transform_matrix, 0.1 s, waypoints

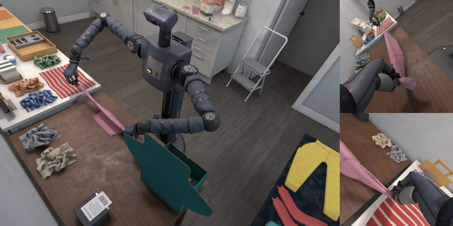R 450 -424 137, -4 10 -99, 94 34 0, 0, tips 15 40 125, 22 53 126, 2 50 125, -13 47 121, -28 49 109. L 423 180 111, -5 0 -100, -6 100 0, 0, tips 14 -41 125, 22 -51 126, 4 -50 127, -11 -42 119, -28 -49 110. Base. Camera 877 757 1057, -56 -43 -71, -69 72 11
right matrix: -0.336 0.941 -0.038 0.450 0.935 0.338 0.104 -0.424 0.110 0.000 -0.994 0.137; gripper: 0.000; thumb: 0.015 0.040 0.125; index: 0.022 0.053 0.126; middle: 0.002 0.050 0.125; ring: -0.013 0.047 0.121; little: -0.028 0.049 0.109
left matrix: -0.997 -0.059 -0.053 0.423 -0.059 0.998 -0.002 0.180 0.053 0.001 -0.999 0.111; gripper: 0.000; thumb: 0.014 -0.041 0.125; index: 0.022 -0.051 0.126; middle: 0.004 -0.050 0.127; ring: -0.011 -0.042 0.119; little: -0.028 -0.049 0.110
base: 0.000 0.000 0.000

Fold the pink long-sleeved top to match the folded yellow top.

right matrix: -0.328 0.944 -0.035 0.452 0.939 0.330 0.095 -0.424 0.102 -0.002 -0.995 0.147; thumb: 0.021 0.084 0.099; index: 0.018 0.025 0.113; middle: 0.005 0.040 0.119
left matrix: -0.997 -0.058 -0.045 0.425 -0.058 0.998 0.002 0.181 0.045 0.004 -0.999 0.120; thumb: 0.021 -0.083 0.099; index: 0.018 -0.024 0.112; middle: 0.005 -0.036 0.118; little: -0.028 -0.050 0.109
